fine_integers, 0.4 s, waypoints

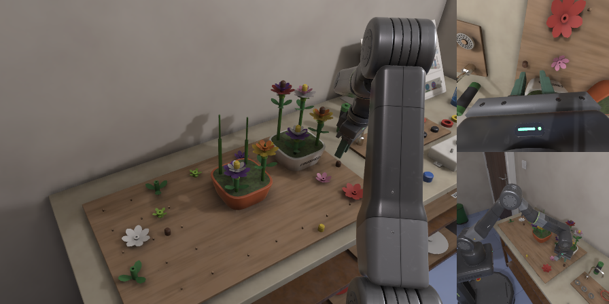R 649 -209 92, 15 13 -98, -65 76 1, 28. Base. Camera -200 301 794, 78 -15 -60, -19 -98 0
64904,-20860,9192,-10126,27717,1108,2827,0,0,0

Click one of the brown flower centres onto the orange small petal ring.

66589,-22059,6029,-10843,27451,1153,2827,-18,-2,-1
